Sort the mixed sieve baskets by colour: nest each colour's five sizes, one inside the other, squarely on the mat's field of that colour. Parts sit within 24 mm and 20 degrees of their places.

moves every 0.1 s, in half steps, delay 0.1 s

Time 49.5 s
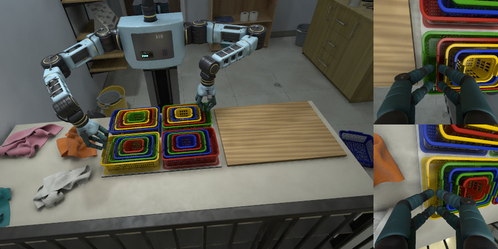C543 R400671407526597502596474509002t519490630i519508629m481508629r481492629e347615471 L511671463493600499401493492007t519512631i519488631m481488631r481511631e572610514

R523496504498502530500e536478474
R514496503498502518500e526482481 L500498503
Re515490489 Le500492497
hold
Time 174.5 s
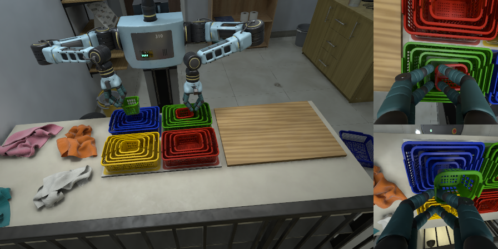C543 R412652450514597480599488509000t519493632i519507631m481505630r481494630e332605486 L496668459499598480401496486006t519512631i519489631m481489631r481511631e565599501

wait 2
L498516504501496499500
L498530504501494499500
L498536504
L500532503
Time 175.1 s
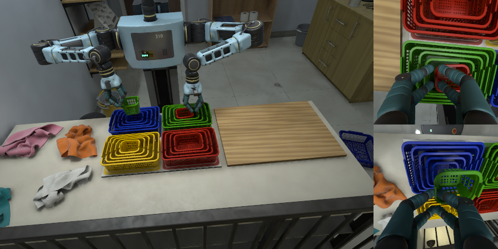C543 R412652450514597480599488509000t519493632i519507631m481505630r481494630e332605486 L496671459500598480401497484006t519512631i519489631m481489631r481511631e564600500

L498528504e496504493
L497522503
L497514503
hold
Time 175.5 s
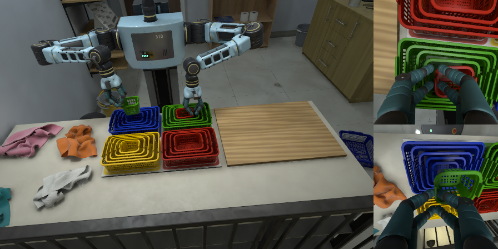C543 R412652450514597480599488509000t519493632i519507631m481505630r481494630e332605486 L496675459500598480401497483006t519512631i519489631m481489631r481511631e564601499

hold
Rt500513494i500479488
Lt500494500i500505500m500504500r500496500
hold
Lt500494499i500506499m500504500r500496500
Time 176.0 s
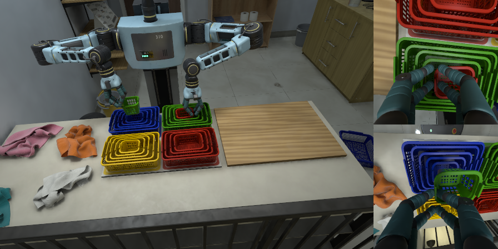C543 R412651450514597480599488509000t519493632i519507631m481505630r481494630e332605486 L496675459500598480401497483005t519511631i519489631m481489631r481511631e564601498

Lt500499500i500501500m500501500r500499500
L501498501t500496498i500506497m500506497r500494497
L501492501498500507500t500497499i500505498m500505498r500495498
L501484501497500511500t500493496i500511495m500511495r500489495
L503470503495500518500t500498498i500504498m500504498r500496498
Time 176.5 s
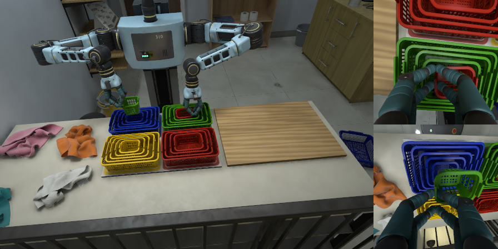C543 R412652450514597480599487509000t519493632i519507631m481505630r481494630e332605486 L496675459500598480401496483000t519506631i519493631m481492631r481509631e564601499

L504458502495500521500t500498499
L504442502496500523500
R506498503 L504426502498500521500
R527498505 L501410501498500516500
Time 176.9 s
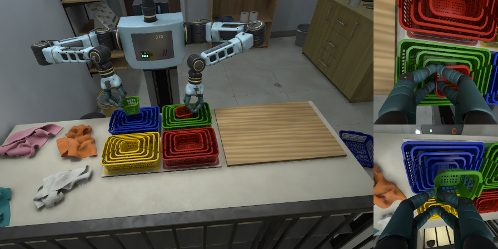C543 R412651450514597480599487509000t519493632i519507631m481505630r481494630e332605486 L496670459490597478402486483000t519506631i519494631m481492630r481509631e568602506

R556498507 L500404497
R590500509 L502418473
R616500509e594480407 L505442441500504500500e483468473
R633500510 L506468404500506500500
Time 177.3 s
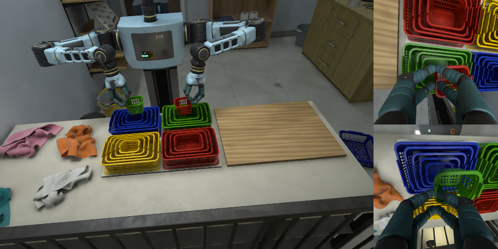C543 R418651451514597480599488509000t519493632i519507631m481505630r481494630e337604480 L496656458484596477404480483000t519506631i519493631m481492630r481509631e570600511

R640498512 L507484376500508500500t500498499
R642498515499500499500 L507492359499508501500i500503498
R641498516 L511496350499508501500
R641498516 L511500348497508500500
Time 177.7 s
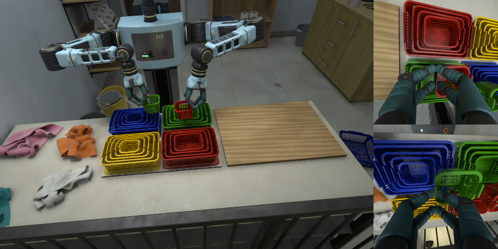C543 R439652452513597481599489509000t519493632i519507631m481505630r481494630e356601466 L497652441483596479403480487000t519506631i519493631m481492630r481509631e565596502

R641500516e641486461 L509504352497506500500
R642502515e644492472 L507508373497506500500
R637504514e639492485 L503510401
R617506514 L502508438
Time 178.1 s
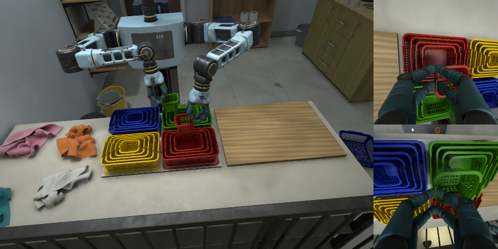C543 R461652454513597480599489509000t519493632i519507631m481505630r481494630e378599458 L499652418482596480403479490000t519506631i519493630m481492630r481509631e556596490

R592508513
R558506509
hold
hold
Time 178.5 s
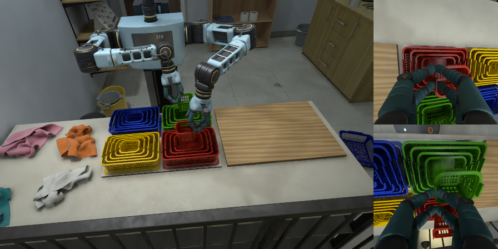C543 R477653456513597480599489509000t519493632i519507631m481505630r481494630e394599457 L500653411481596479403479492000t519506631i519493630m481492630r481509631e552597486

hold
hold
R499498501
hold
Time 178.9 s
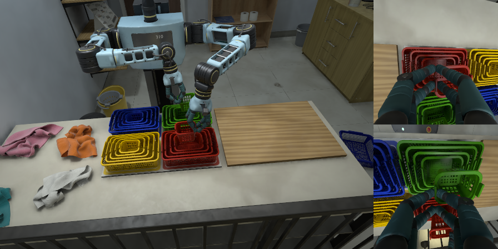C543 R478653456514597480599488509000t519493632i519507631m481505630r481494630e395600458 L499653410481596479403479492000t519506631i519493630m481492630r481509631e552597486

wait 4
R496498501 L497498503
hold
hold
Ri500480489
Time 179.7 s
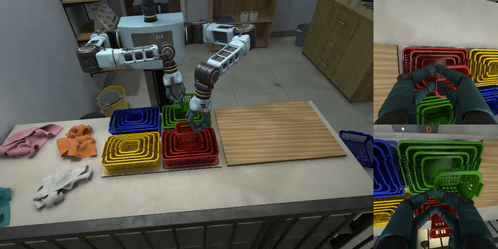C543 R478653455514597480599488509000t519493632i519507631m481505630r481494630e395600458 L500653410481596479403479492000t519506631i519493630m481492630r481509631e552597486

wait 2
R500522503500502508500 L497522503499502501500
R500546503501502516500 L497548503498502504500e503514500
R501574504501502516500 L498576504
R500588503 L498588504499500499500
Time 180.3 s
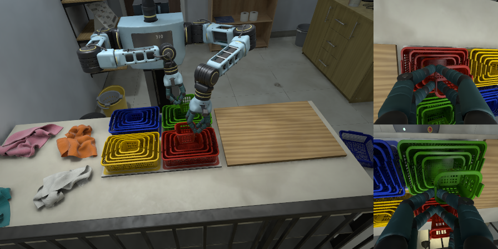C543 R478656455511597480599491509000t519493632i519507631m481505630r481494630e397600458 L499656410481596479403479492000t519506631i519493630m481492630r481509631e553598486

R498586504498500504500 L497584503500500489500
R497574503499500501500 L493572504501500480500
R497556503499500501500 L491556503501500472500
R497542503t500510495i500485492m500487493r500513493 L491542503501500469500
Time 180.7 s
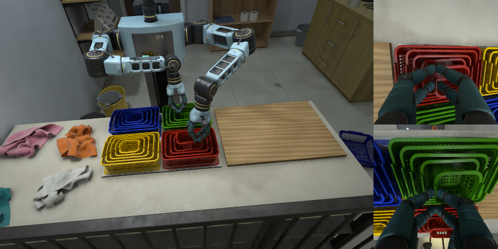C543 R479669456506598480600496508000t519493632i519507631m481505630r481494630e400606458 L499669410484596479402482492000t519506631i519493630m481492630r481509631e551601484

R497526503t500503499i500495498m500495498r500504498 L496526501501500475500t500501500i500501500m500501500r500498499
Rt500499500i500501500m500501500r500499500 Lt500506500i500496500m500497500r500502500
Rt500496500i500503500m500503500r500497500 Lt500508501i500492501m500494501r500505501
Rt500495500i500504500m500505500r500495500 Lt500507500m500494500r500505500
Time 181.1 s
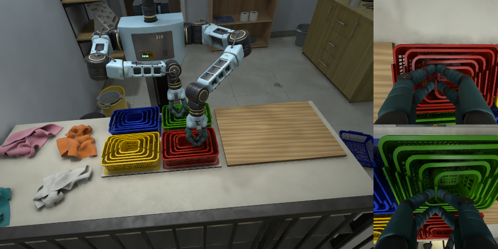C543 R478674456505598480600496508000t519492632i519509631m481506631r481493630e401609458 L499675410497598480400496492000t519508631i519492630m481491631r481510631e546601480

Rt500493499i500507499m500507500r500495500
Rt500495499i500504499r500495500 Li500498500m500498500r500502500
Rt500498500i500502500
Rm500503500
